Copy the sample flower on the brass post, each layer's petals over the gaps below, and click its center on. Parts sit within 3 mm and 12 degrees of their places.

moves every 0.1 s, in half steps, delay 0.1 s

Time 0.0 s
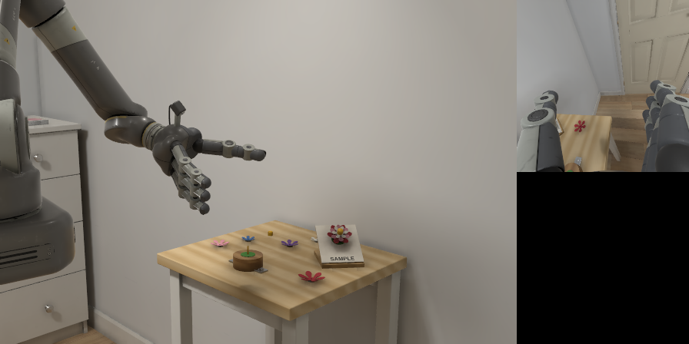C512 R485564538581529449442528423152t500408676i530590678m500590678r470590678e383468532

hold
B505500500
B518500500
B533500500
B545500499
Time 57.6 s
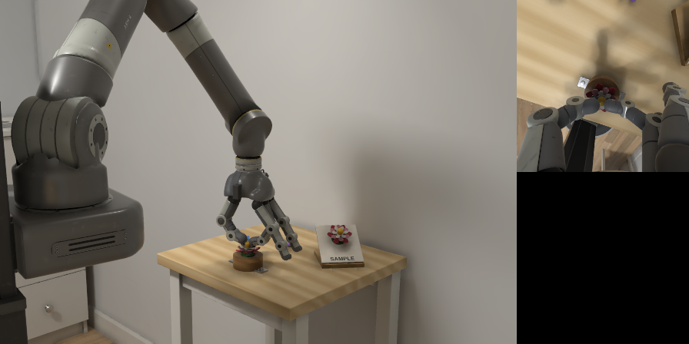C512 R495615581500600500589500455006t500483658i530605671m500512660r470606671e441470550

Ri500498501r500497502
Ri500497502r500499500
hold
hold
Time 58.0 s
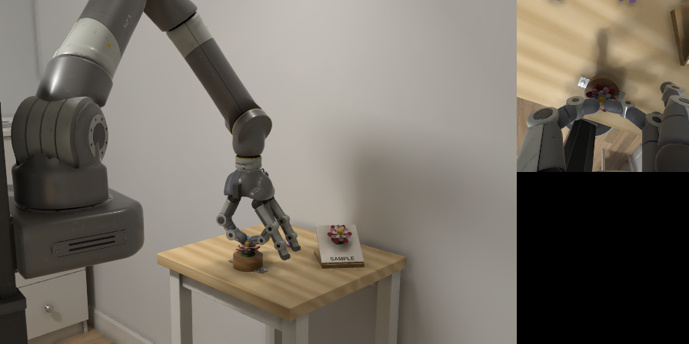C512 R495615581500600500589500455006t500483658i530603673m500512660r470603672e441470549

Ri500499500r500497501
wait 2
R500504500i500498501
R500508500
hold
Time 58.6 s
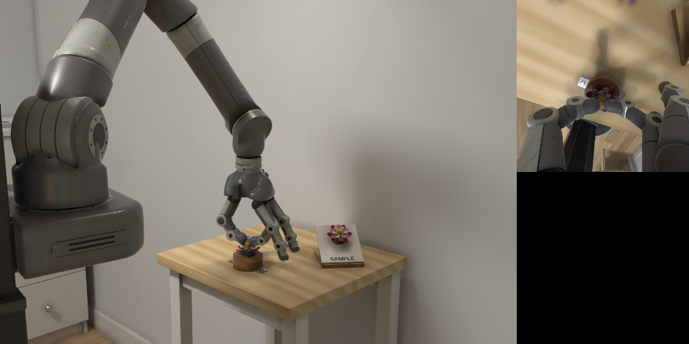C512 R495616581500600500589500455006t500483658i530601674m500512660r470600673e441470550

R500502500
hold
hold
Rt500506497i500502498m500490495r500502499
Rt500514492i500505497m500478487r500505498e483508513
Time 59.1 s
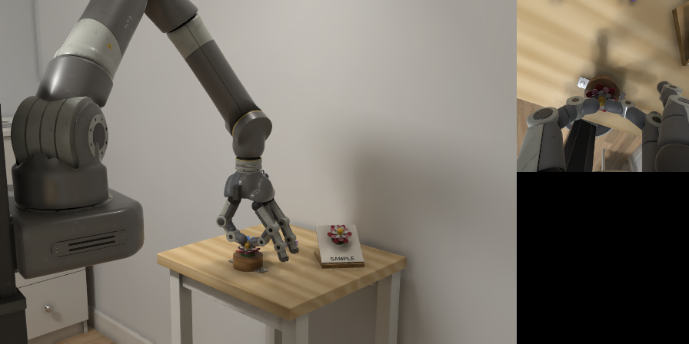C512 R495616581500600500589500454006t500483658i530600674m500512660r470600673e441470550

Rt500522485i500504498m500467474r500504498e469516524
Rt500526481i500499501m500462467r500498501e466520526
Ri500495503r500495503e463522527
Rt500526481i500494503m500461467r500494503e463524527
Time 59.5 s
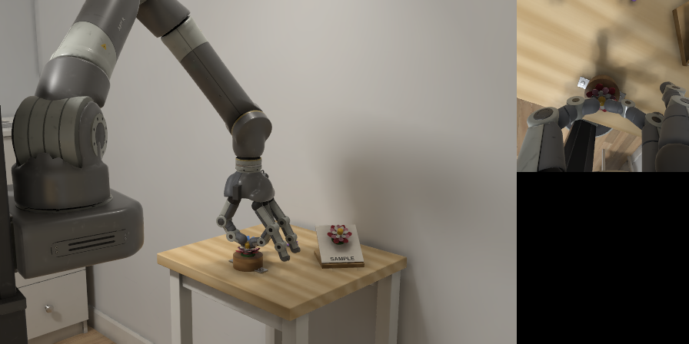C512 R495616581500600500589500454006t500483658i530602673m500512661r470602673e434474555

Rt500526480i500495502r500494503e463526527
Ri500496502m500461466e462530528
Re459534529
Re460536527
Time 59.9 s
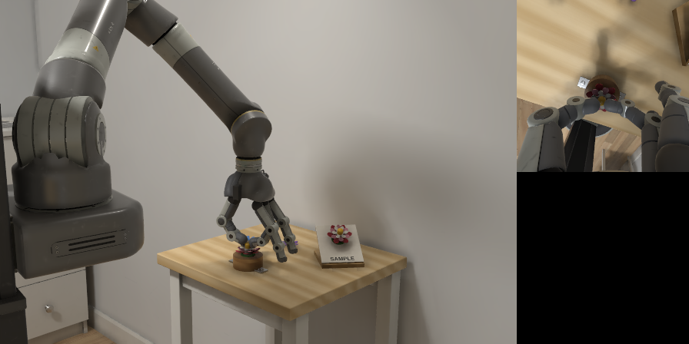C512 R495616581500600500589500454006t500483659i530596676m500512661r470596676e426480561

Re460538527
Re460542527
Re463544527
Re461548526
